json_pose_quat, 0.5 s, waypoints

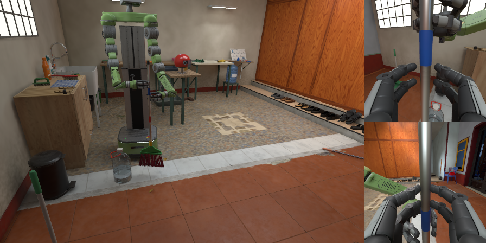R 503 153 949, -7 100 0, 100 7 1, 14, tips 19 -14 146, 18 16 145, -18 15 146, -18 -15 146. L 499 165 831, 52 -86 0, -86 -52 0, 35, tips 18 26 147, 18 -26 146, -18 -26 147, -18 26 146. Base. Camera 2284 194 1347, -91 14 -39, 14 99 2
{"right": {"position": [0.503, 0.153, 0.949], "rotation": [0.516, -0.480, -0.518, -0.485], "gripper": 0.014, "thumb": [0.019, -0.014, 0.146], "index": [0.018, 0.016, 0.145], "middle": [-0.018, 0.015, 0.146], "ring": [-0.018, -0.015, 0.146]}, "left": {"position": [0.499, 0.165, 0.831], "rotation": [0.348, 0.616, -0.347, 0.616], "gripper": 0.035, "thumb": [0.018, 0.026, 0.147], "index": [0.018, -0.026, 0.146], "middle": [-0.018, -0.026, 0.147], "ring": [-0.018, 0.026, 0.146]}, "base": [0.000, 0.000, 0.000]}

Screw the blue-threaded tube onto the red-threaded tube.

{"right": {"position": [0.502, 0.152, 0.949], "gripper": 0.000, "thumb": [0.019, 0.011, 0.132], "index": [0.018, -0.019, 0.125], "middle": [-0.018, -0.022, 0.124], "ring": [-0.018, 0.021, 0.125]}, "left": {"gripper": 0.017, "thumb": [0.018, 0.016, 0.147], "index": [0.018, -0.016, 0.146], "middle": [-0.018, -0.017, 0.147], "ring": [-0.018, 0.019, 0.146]}}
